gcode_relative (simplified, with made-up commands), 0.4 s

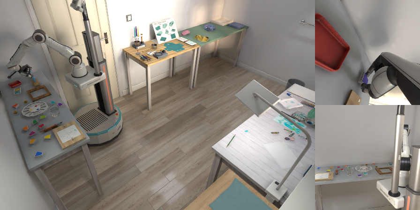R 398 -417 25, -54 9 -83, -20 -98 2, 13, tips 21 41 176, 22 90 177, 9 62 94, -14 58 84, -30 58 76. Base. Camera 939 1868 1196, -58 -51 -64, -66 75 0

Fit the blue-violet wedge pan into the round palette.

G91 G1 X13.8 Y10.0 Z40.7 A0.1 B0.1 C2.8 S0.3
M100 (middle) 0.2 2.1 -3.3
M100 (ring) -1.0 2.2 -3.0
M100 (little) -0.8 1.5 -3.1
